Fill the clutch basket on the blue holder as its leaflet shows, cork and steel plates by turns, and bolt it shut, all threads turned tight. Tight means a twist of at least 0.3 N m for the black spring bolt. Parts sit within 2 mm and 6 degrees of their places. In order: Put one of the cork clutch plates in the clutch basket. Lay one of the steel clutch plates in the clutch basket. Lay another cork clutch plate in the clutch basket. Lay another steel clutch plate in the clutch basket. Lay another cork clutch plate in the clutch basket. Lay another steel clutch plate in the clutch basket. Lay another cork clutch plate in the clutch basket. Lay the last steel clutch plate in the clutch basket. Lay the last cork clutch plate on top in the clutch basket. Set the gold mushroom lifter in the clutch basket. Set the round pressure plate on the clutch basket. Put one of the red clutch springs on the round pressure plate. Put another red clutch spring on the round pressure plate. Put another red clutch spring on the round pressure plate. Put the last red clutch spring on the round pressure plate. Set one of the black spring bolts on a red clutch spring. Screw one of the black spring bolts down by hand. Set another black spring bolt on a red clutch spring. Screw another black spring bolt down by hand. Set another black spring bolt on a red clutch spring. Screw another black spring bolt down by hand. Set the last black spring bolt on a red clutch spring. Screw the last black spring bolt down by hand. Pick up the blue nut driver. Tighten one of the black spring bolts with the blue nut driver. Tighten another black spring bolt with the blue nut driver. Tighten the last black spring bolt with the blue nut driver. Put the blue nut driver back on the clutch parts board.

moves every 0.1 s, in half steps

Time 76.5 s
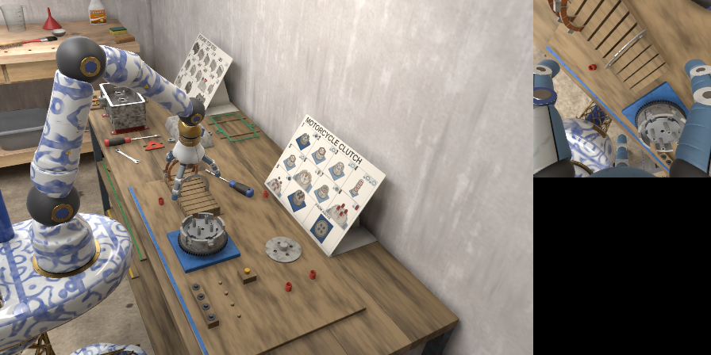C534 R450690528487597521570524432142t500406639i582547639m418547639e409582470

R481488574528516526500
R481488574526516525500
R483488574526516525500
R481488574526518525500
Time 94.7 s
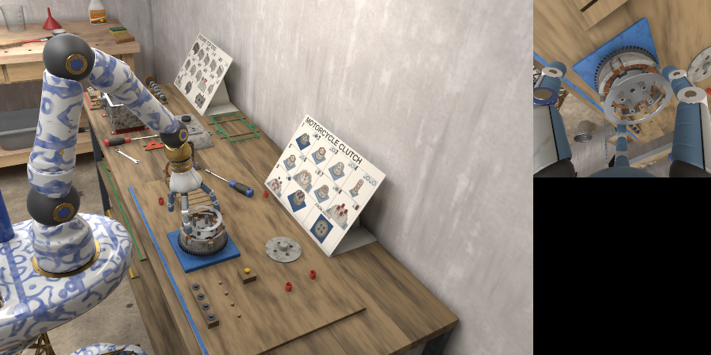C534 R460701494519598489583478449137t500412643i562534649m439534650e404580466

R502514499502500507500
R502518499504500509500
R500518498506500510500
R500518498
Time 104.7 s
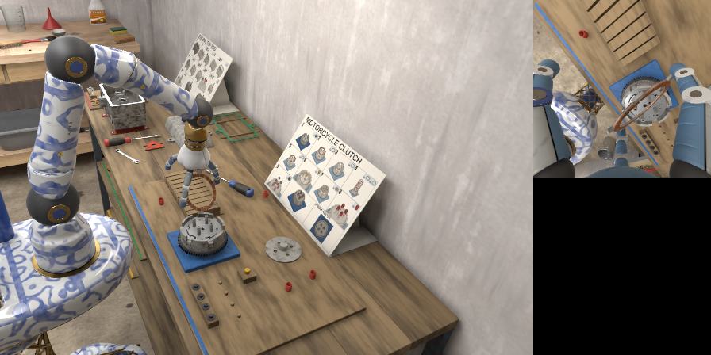C534 R457685506487598512581517444142t500406639i570538647m430538647e406580462

R530508415486490490500
R520506437490492491500
R504512468493494494500
R489518495
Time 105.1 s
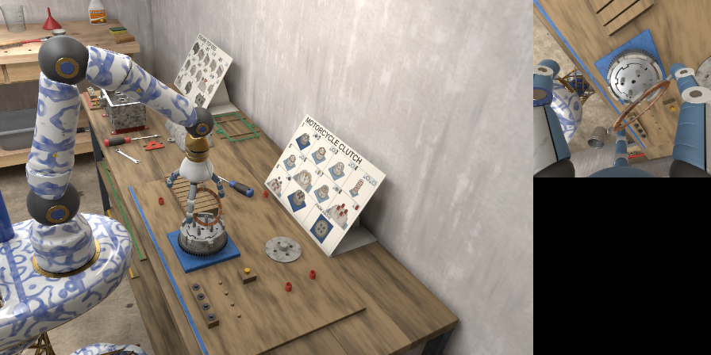C534 R461687492493600505585509448142t500406639i570538647m430538647e405579460

R481522511
R480524513500500502500
R482522512504500509500
R483522510509500515500
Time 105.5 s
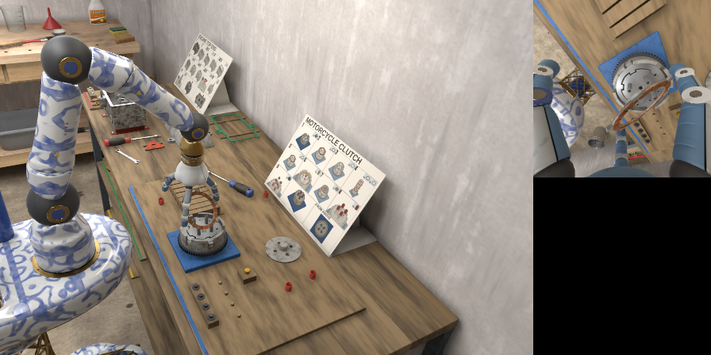C534 R458691494492600505585509448142t500406639i570538647m430538647e406580461

R488522507512500518500
R491524504512500518500
R496524501510500517500
R500522500507500512500
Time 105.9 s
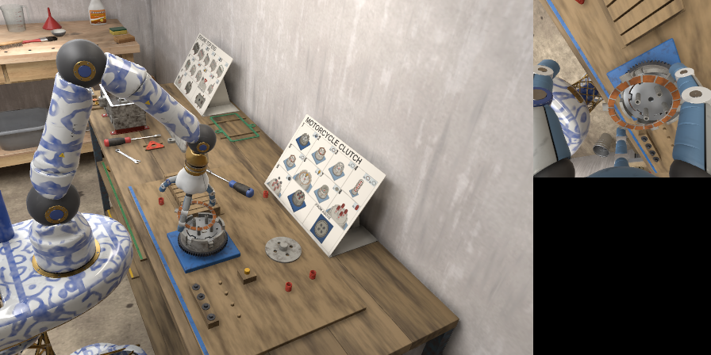C534 R455696496480597512583524450142t500406639i570538647m430538647e413582463

R502518500498500493500
R502512499486500476500
R507510496480500466500
R516510494480502466500
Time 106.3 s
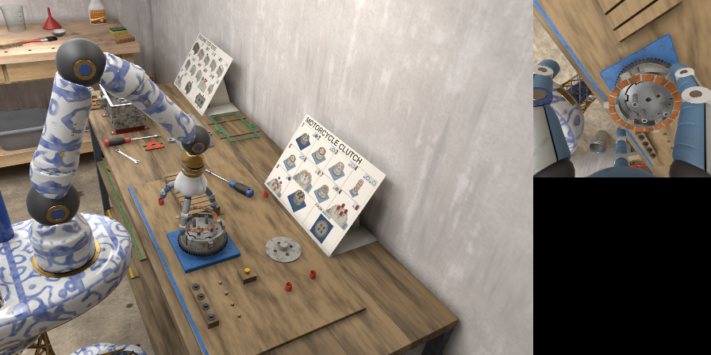C534 R456700495491599506585511448142t500406639i570538647m430538647e410581464

R516512494487500478500
R509514496
hold
hold
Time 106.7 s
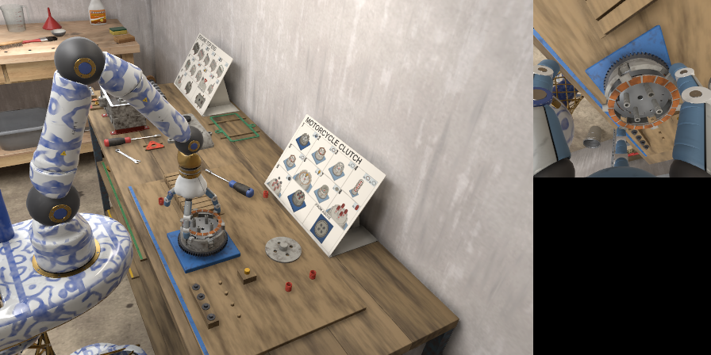C534 R459703494500600500585500448142t500406639i570538647m430538647e410581466

hold
hold
hold
R500510500495498497500
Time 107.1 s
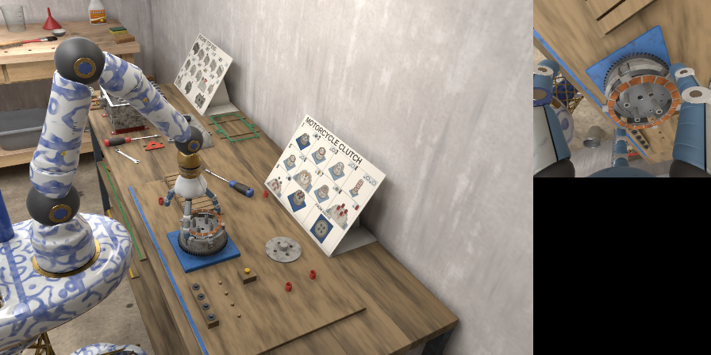C534 R459703494500600500585500448142t500406639i570538647m430538647e409581466

R500520500491498496500
R500524500493498496500
R502520500
R500520498
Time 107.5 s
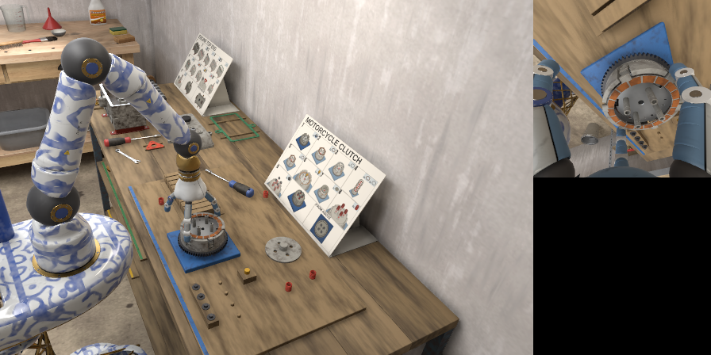C534 R459707494502600495586495449142t500406639i570538647m430538647e412583469

R500520500
R500512500
hold
hold
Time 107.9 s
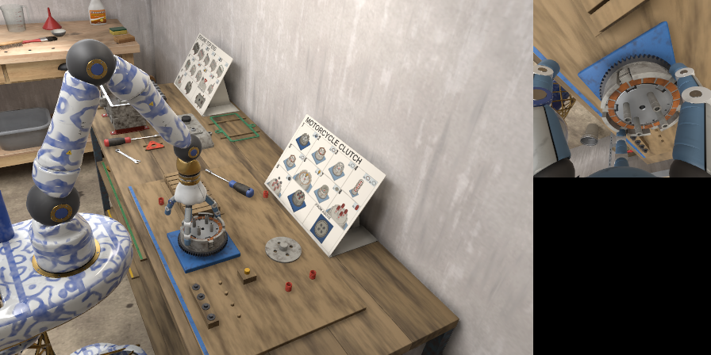C534 R459710494503600495586495449142t500406639i570538647m431538647e413584470

Ri496499501m504499501
Ri499500500m499500500
Ri501500500
Rt500501500
R500492500t500502501
R500482500
